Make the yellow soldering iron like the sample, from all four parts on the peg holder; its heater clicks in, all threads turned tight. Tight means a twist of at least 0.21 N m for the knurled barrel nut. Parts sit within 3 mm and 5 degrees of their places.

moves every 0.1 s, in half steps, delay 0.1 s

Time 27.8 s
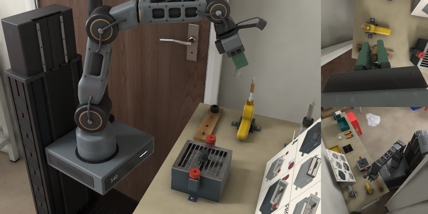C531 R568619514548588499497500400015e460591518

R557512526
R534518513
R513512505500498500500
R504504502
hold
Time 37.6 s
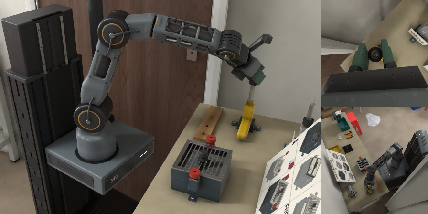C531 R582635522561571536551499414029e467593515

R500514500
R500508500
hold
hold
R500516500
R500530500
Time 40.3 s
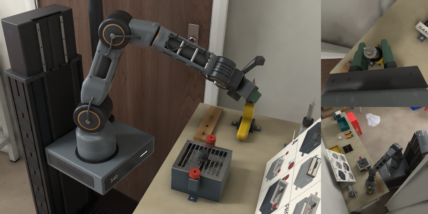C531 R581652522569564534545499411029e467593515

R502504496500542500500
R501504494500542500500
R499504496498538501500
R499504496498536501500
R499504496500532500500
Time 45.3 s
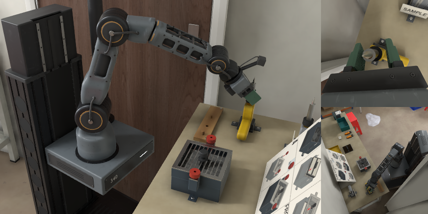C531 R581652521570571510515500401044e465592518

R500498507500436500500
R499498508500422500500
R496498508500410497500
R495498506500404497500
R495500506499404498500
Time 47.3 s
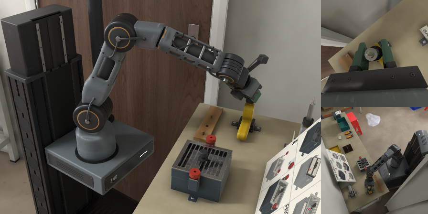C531 R581652522558571539557499418028e473595514

R505504494501566502500
R504504495501556502500
R504504495501548502500
R502504496501546502500
R502504496500546500500
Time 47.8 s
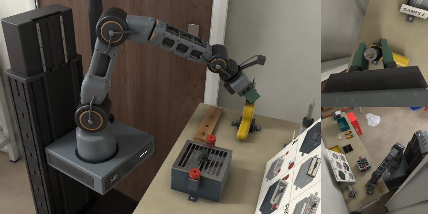C531 R581652521570571504506499400028e465592518

R503506493502548499500
R501506494503554500500
R501504492500562500500
R500504490500572500500
R499504491502584499500
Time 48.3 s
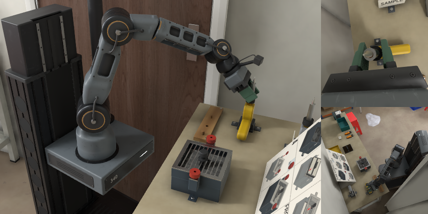C531 R581652519562571466452500412028e470594523

R498504490502592499500
R496504491502596499500
R497502492502588499500
R497502495502570499500
R499502496500546497500
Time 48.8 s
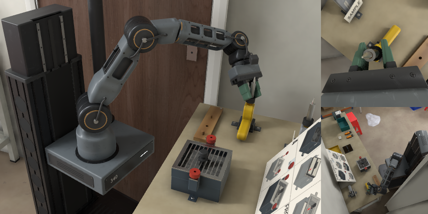C531 R580652518524572435406501466028e485601529

R500502497499522498500
hold
hold
R502502496500500500516
R502502496500496500500
R503502498499482498500
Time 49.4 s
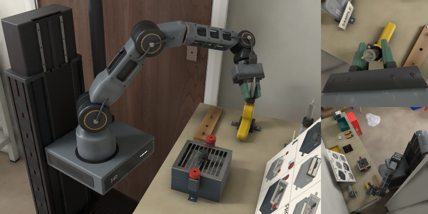C531 R579652518516572432402501479028e490605531

R506502498499462498500
R504500499500436500500
R506498501500416500500
R505498504500406500500
R506498508500408500500
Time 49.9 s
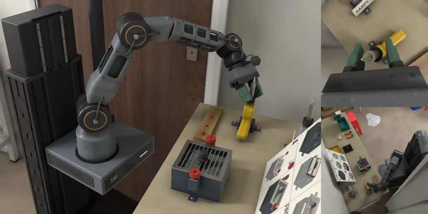C531 R581652518551571452431501428044e475596525

R505498507500416500500
R505500507500426500500
R502500506500436500500
R502500506500446500500
R501500504500450500500
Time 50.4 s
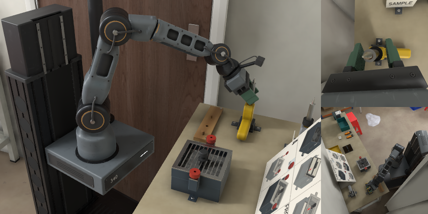C531 R581652520570571492488500401044e466592520

R501500504500452500500
R499498506500452500500
R500498507500446500500
R500500507500442500500
R500500507500432500500
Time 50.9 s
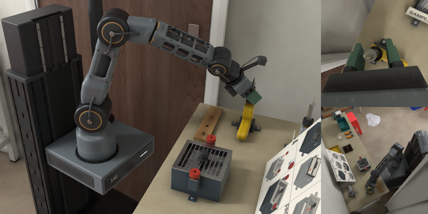C531 R581652521566571523533499406044e467593516

R497500510500418497500
R496498508500408497500
R495500506499404498500
R493502505500404500500
R492502503500404500500
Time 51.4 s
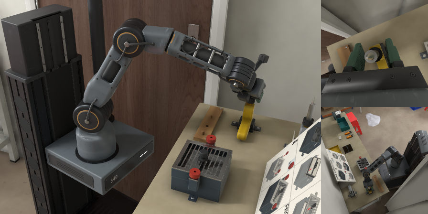C531 R580652523530572563591498458044e484601510

R491502501500414500460
R493502500498434501460
R494502499498458501460
hold
R500502500500506500464
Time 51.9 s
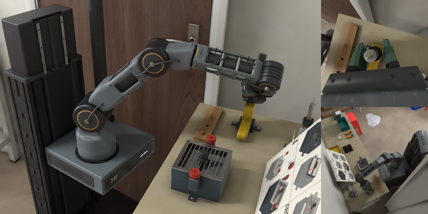C531 R579653523496572569600498508032e498611507

R506500501500528500500
R508500501500552500500
R510500500502576499500
R512500499502592499500
R510500498500596500500
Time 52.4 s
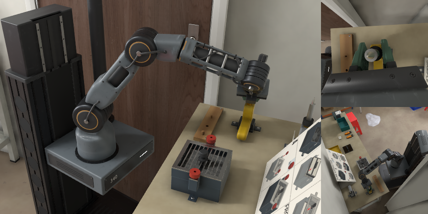C531 R580653523531571563590498457029e484600510

R509500496500594500500
R508500494501594502500
R507502493501588502500
R505502494500574500500
R504502495500562500500
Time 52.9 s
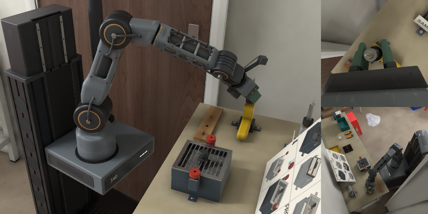C531 R581652521567571522533499406029e467593516

R504502495501554502500
R502502496500550500500
R502502496500548500500
R502502496502546499500
R501502494502552499500
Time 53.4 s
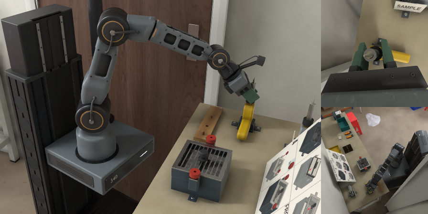C531 R581652520570571494492500400029e465592519

R500500493500560500500
R500500493502568499500
R499500491502578499500
R499500491502588499500
R496500491500594497500
